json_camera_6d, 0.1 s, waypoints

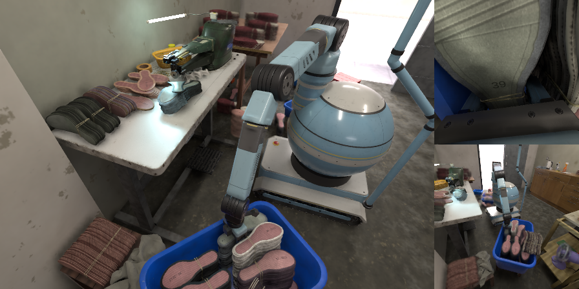R 72 391 964, 4 78 62, 54 51 -67, 61. Camera 1336, 1 -73 -68
{"arm": {"position": [0.072, 0.391, 0.964], "rotation": [0.839, -0.361, 0.407, 0.543, 0.507, -0.669], "gripper": 0.061}}

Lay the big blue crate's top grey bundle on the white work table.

{"arm": {"position": [0.072, 0.391, 0.965], "rotation": [0.841, -0.357, 0.408, 0.541, 0.513, -0.667], "gripper": 0.021}}
